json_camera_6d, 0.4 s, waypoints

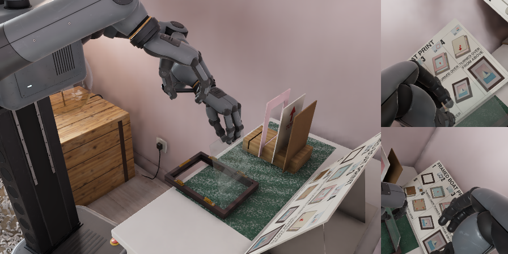R -9 -75 682, 11 84 53, 99 -3 -15, 40, tips 17 19 124, 26 75 125, 6 75 125, -15 76 121. L 97 28 849, 23 93 29, -65 -8 76, 5, tips 16 -36 123, 24 -58 124, 6 -56 125, -14 -42 57. Base. Camera 666, 2 -85 -53
{"right": {"position": [-0.009, -0.075, 0.682], "rotation": [0.105, -0.542, 0.834, 0.989, -0.032, -0.145], "gripper": 0.040, "thumb": [0.017, 0.019, 0.124], "index": [0.026, 0.075, 0.125], "middle": [0.006, 0.075, 0.125], "ring": [-0.015, 0.076, 0.121]}, "left": {"position": [0.097, 0.028, 0.849], "rotation": [-0.722, 0.368, -0.585, -0.651, -0.075, 0.756], "gripper": 0.005, "thumb": [0.016, -0.036, 0.123], "index": [0.024, -0.058, 0.124], "middle": [0.006, -0.056, 0.125], "ring": [-0.014, -0.042, 0.057]}, "base": [0.000, 0.000, 0.000]}

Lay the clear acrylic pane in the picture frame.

{"right": {"position": [-0.010, -0.075, 0.682], "rotation": [0.117, -0.537, 0.836, 0.988, -0.025, -0.154], "gripper": 0.040, "thumb": [0.017, 0.018, 0.124], "index": [0.026, 0.075, 0.125], "middle": [0.006, 0.076, 0.125], "ring": [-0.016, 0.076, 0.121]}, "left": {"position": [0.066, 0.028, 0.884], "rotation": [-0.722, 0.365, -0.587, -0.651, -0.071, 0.756], "gripper": 0.041, "thumb": [0.017, -0.017, 0.124], "index": [0.026, -0.075, 0.125], "middle": [0.006, -0.075, 0.124], "ring": [-0.013, -0.040, 0.066]}, "base": [0.000, 0.000, 0.000]}
